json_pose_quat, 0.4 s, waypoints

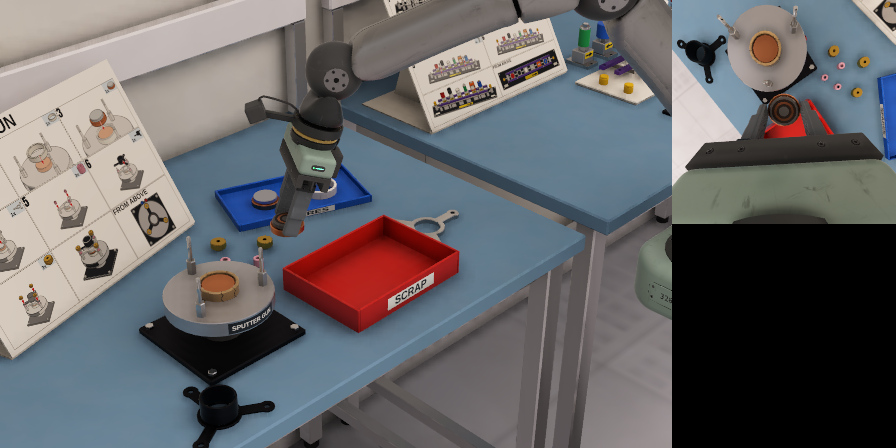R 590 -368 1022, 27 -16 -95, -50 -87 0, 47. Base. Camera 1445 669 1810, -58 -63 -51, -73 68 -2
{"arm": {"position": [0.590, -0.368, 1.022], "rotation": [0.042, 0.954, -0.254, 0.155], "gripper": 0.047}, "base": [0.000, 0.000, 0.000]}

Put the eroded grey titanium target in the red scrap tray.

{"arm": {"position": [0.507, -0.345, 0.959], "rotation": [0.041, 0.954, -0.254, 0.151], "gripper": 0.037}}
